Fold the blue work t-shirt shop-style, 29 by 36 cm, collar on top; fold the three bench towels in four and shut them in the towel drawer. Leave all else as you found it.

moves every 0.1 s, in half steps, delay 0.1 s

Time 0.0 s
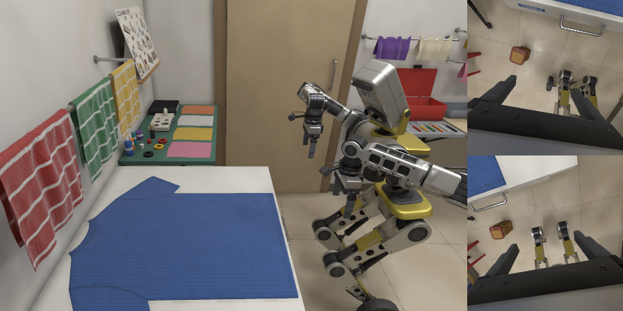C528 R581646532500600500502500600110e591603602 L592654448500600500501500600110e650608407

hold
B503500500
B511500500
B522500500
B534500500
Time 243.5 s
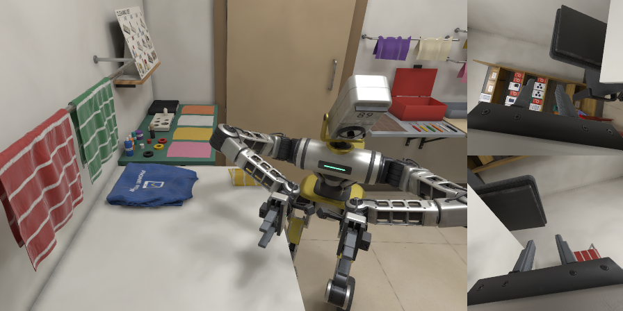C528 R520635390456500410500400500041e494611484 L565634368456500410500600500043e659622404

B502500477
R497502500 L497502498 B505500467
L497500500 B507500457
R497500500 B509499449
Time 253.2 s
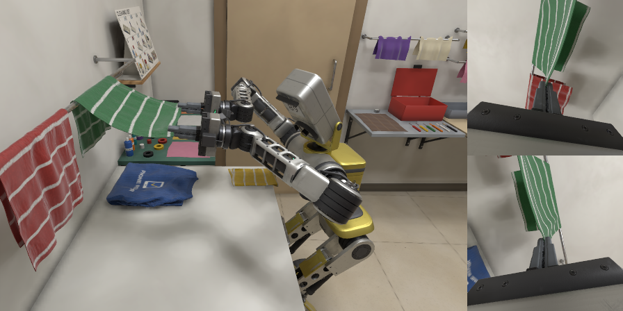C528 R459579481402492484508400501002e513589561 L460579432401491489491600499002e561599384

R548470519503504478500 L549470517503500475500e535460517
R548470519504504476500 L547472516503500475500
R546474518504502476500 L545476517503498478500
R545478517502502477500 L545478517503498478500
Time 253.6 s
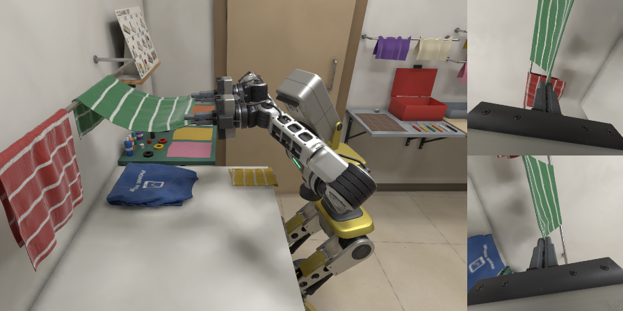C528 R468574484401507486493400499002e518584562 L470574435401507489507600500002e566593387

R543480518502502480500 L545480517502498477500
R543482516502502480500 L543482516502500480500e500486514
R540484516502502480500 L540484516502500480500e495488514
R538486515502502480500 L538486515502500480500e494488515
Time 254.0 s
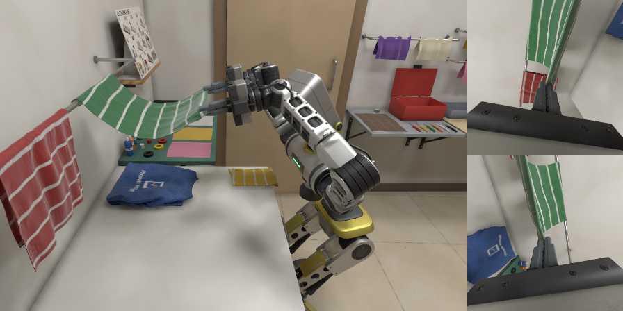C528 R478569488404523487477403497002e523580563 L479570439403522489522597502002e568588390

R539486518504502481500 L539486518502500480500e491488516
R536488518504502481500 L537490516504500481500
R530490514502502484500 L528494512502500484500
R520494509501502488500 L520494509501500488500
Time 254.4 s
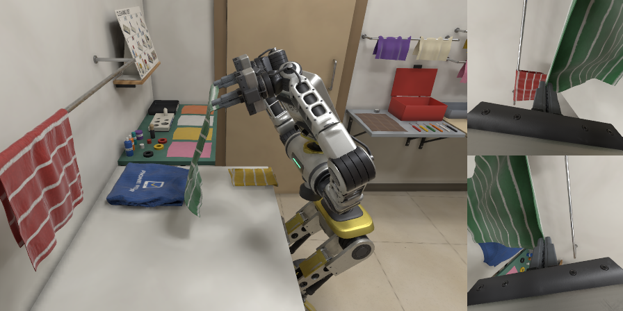C528 R486567491408537489463407496002e527577562 L487567443408537490536593504002e567585394

R509498504502500494500 L509496504
hold
hold
hold
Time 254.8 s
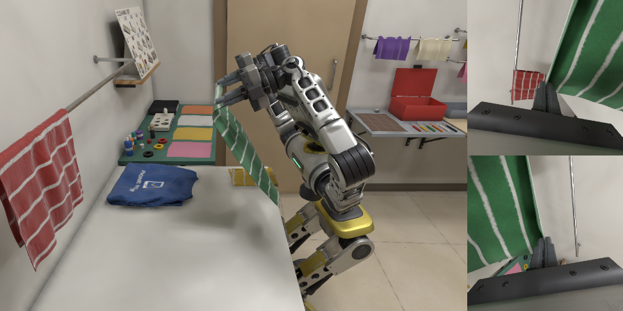C528 R488566492409541489460409495002e528577561 L489566444409540490540592504002e567584395

hold
hold
hold
hold
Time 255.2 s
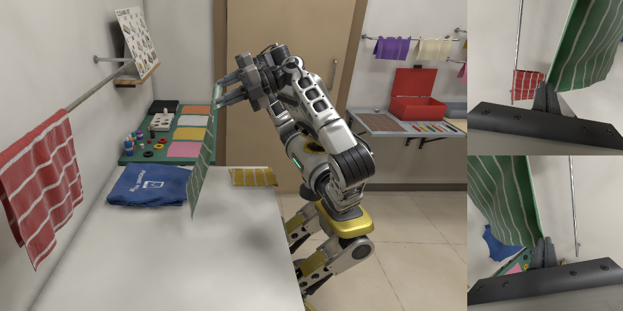C528 R488566492409540489460409495002e528577561 L489566443409540490540592504002e567584395

hold
hold
hold
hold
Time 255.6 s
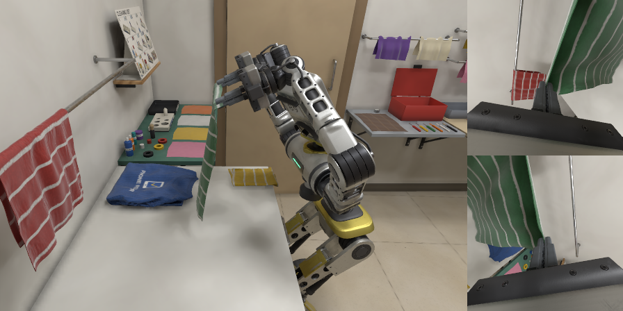C528 R488566492409540489460409495002e528577561 L489566443409540490540592504002e567584395

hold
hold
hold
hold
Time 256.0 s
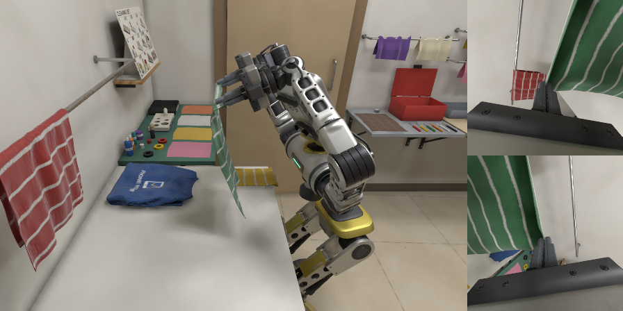C528 R488566492409540489460409495002e528577561 L489566443409540490540592504002e567584395

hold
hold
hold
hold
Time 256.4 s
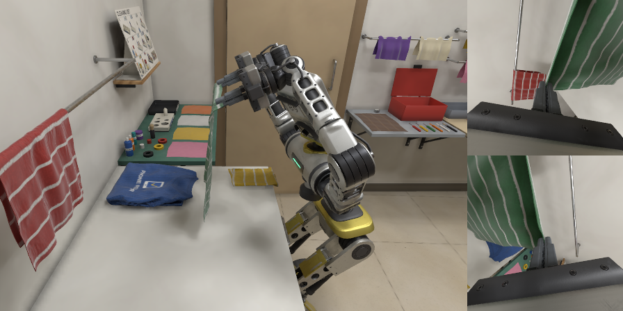C528 R488566492409540489460409495002e528577561 L489566443409540490540592504002e567584395

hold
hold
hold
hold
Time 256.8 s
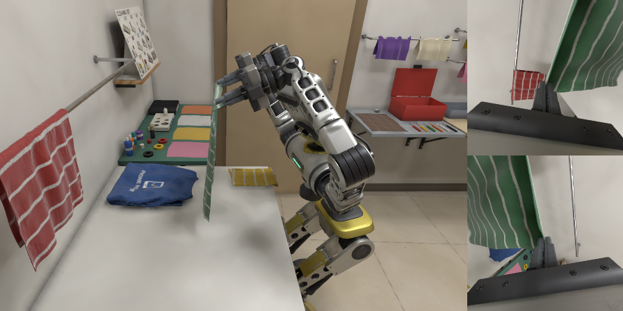C528 R488566492409540489460409495002e528577561 L489566443409540490540592504002e567584395

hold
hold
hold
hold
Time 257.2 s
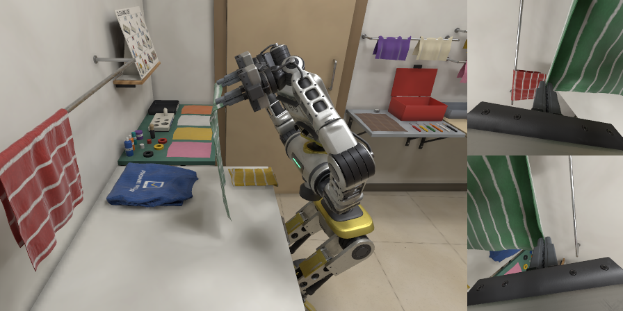C528 R488566492409540489460409495002e528577561 L489566443409540490540592504002e567584395

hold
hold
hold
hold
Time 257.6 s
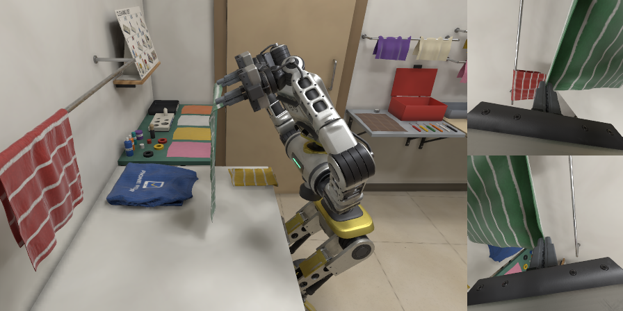C528 R488566492409540489460409495002e528577561 L489566443409540490540592504002e567584395

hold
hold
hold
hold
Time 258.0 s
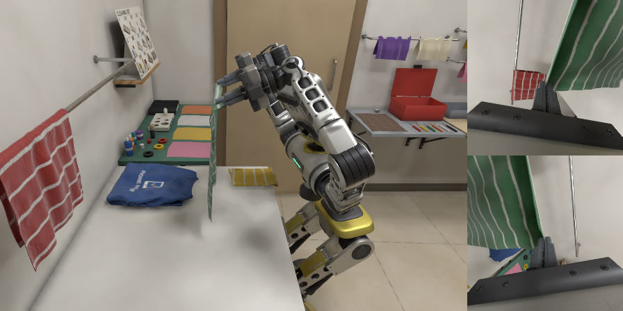C528 R488566492409540489460409495002e528577561 L489566443409540490540592504002e567584395

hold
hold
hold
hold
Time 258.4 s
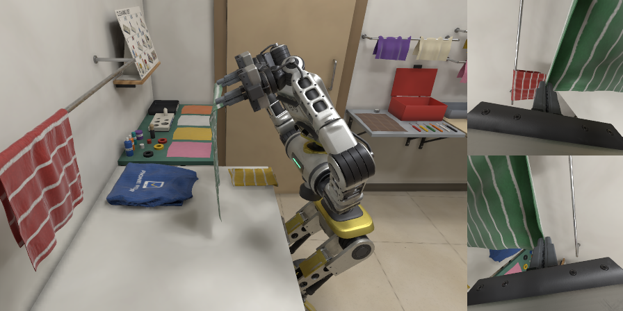C528 R488566492409540489460409495002e528577561 L489566443409540490540592504002e567584395

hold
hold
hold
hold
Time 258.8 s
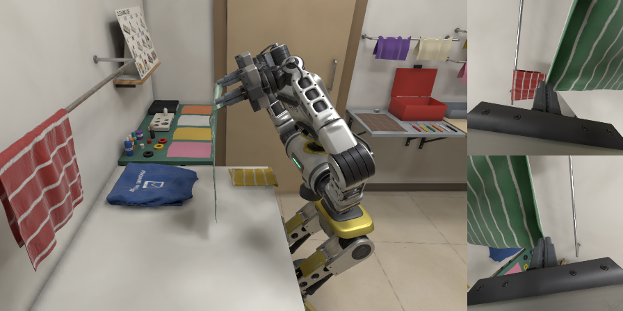C528 R488566492409540489460409495002e528577561 L489566443409540490540592504002e567584395

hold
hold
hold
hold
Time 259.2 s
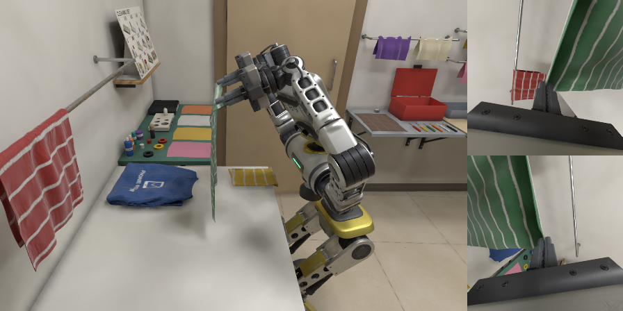C528 R488566492409540489460409495002e528577561 L489566443409540490540592504002e567584395

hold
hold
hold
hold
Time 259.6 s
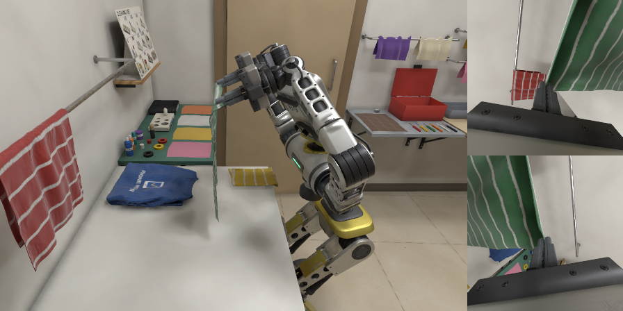C528 R488566492409540489460409495002e528577561 L489566443409540490540592504002e567584395

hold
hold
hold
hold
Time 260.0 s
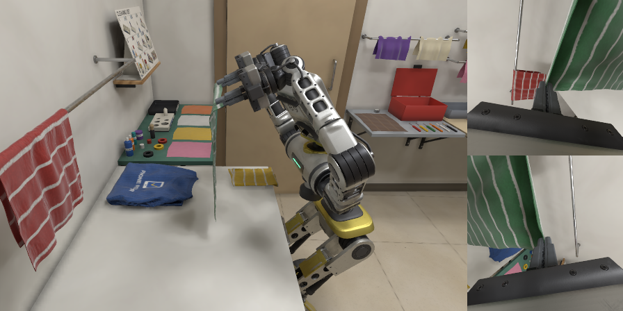C528 R488566492409540489460409495002e528577561 L489566443409540490540592504002e567584395

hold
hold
R499500502 L498500499
R496500499 L496500499 B498500500
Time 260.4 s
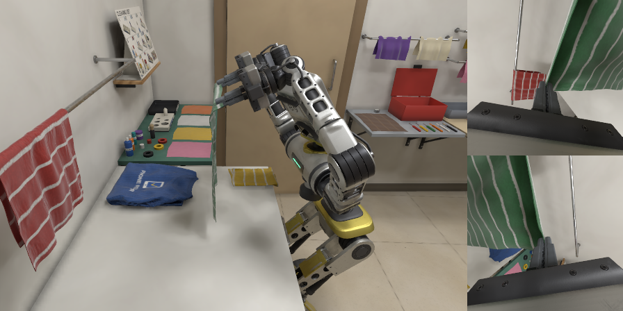C528 R488566492409540489460409495002e528577561 L489566443409540490540592504002e567584395

R491500499 L491500499 B496500500
R488500499 L490500498 B493500500
R485500497 L485500497 B492500500
R481500496 L482500495 B490500500
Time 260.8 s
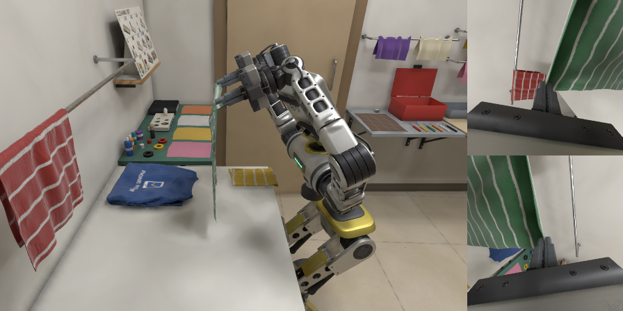C528 R488566492409540489460409495002e529577561 L489566443409540490540592504002e568584396

R478500497 L479500495 B489500500
R476500496 L476500496 B488500500
R473500496 L473500496500498500500 B487500500
R472500495e496502495 L470500494 B485500500
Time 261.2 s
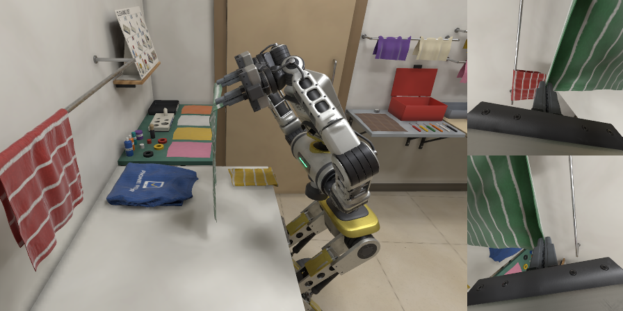C528 R488566492409541489460409495002e532578561 L489566443409540490540592504002e570584397

R472500495e496502495 L470500494 B485500500
R470498494e493504493 L470500494 B484500500
R467500494e491504491 L467500494 B484500500
R469500495 L469500495 B484500500
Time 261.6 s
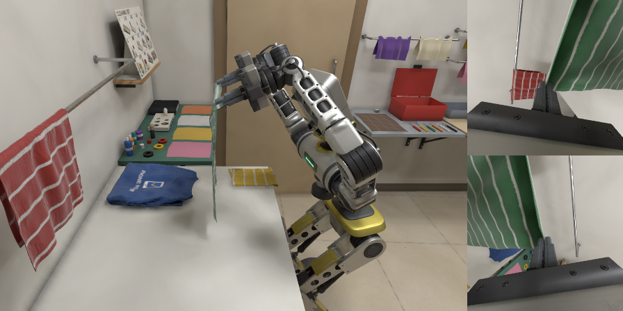C528 R487566492409541489460409495002e537579561 L489567443409540489540592505002e574584400

R469500495 L470500494 B484500500
R467502494 L469500493 B484500500
R472500495 L472500495 B485500500
R475500494 L473500496 B486500500
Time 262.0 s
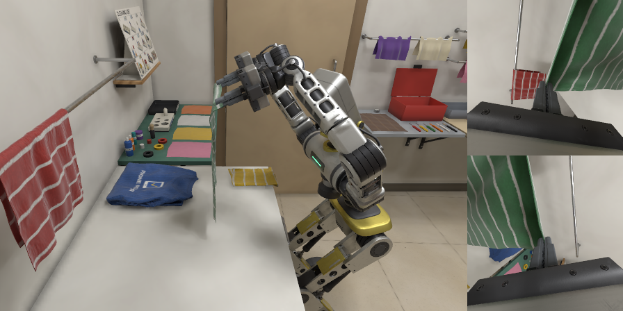C528 R488566492409541489460409495002e542580560 L489566443409540489540592505002e577585403

R475500494 L475500494 B487500500
R476500496 L477500494 B489500500
R480500498 L481500496 B490500500
R484500498 L482500497 B491500500
